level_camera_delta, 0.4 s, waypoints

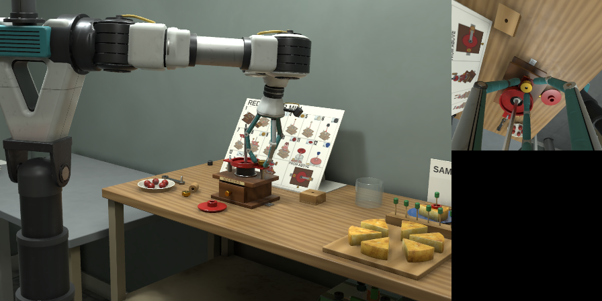R 118 431 1817, -12 99 10, -70 -1 -71, 35, tips 0 -24 200, 21 12 200, -20 12 199. Base. Camera 566, 0 21 98, 100 -1 0

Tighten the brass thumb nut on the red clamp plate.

R499500500500499500494t500505500i496499500m503498500 B500500500
